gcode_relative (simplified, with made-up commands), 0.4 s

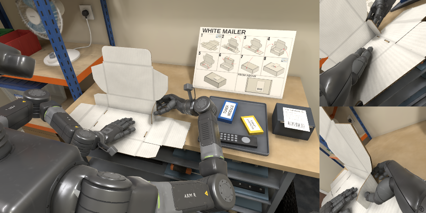R 548 -126 905, -36 86 -37, 93 37 -5, 51, tips 14 15 124, 21 81 125, 4 81 125, -12 80 122, -28 83 109. L 402 -17 808, 29 -4 -95, -95 13 -30, 29, tips 55 -104 74, 27 -143 96, 4 -155 100, -18 -145 97, -39 -122 87. Base. Camera -97 -415 1470, 72 31 -62, 34 -94 -7

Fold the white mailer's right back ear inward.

T1 G91 G1 X1.4 Y23.1 Z0.7 A-0.1 B0.1 C-0.5 S33.1
T1 M100 (thumb) 1.0 10.2 -1.0
T1 M100 (index) 0.0 -6.8 0.1
T1 M100 (middle) 0.0 -2.9 0.0
T1 M100 (ring) 0.0 -3.1 0.0
T1 M100 (little) 0.0 -3.0 0.0
T2 G91 G1 X0.0 Y0.3 Z0.0 A0.0 B0.0 C0.0 S14.2
T2 M100 (index) 0.0 0.6 1.5
T2 M100 (middle) 1.1 1.7 2.0
T2 M100 (ring) -0.1 1.0 0.3
T2 M100 (little) 0.4 2.4 2.4
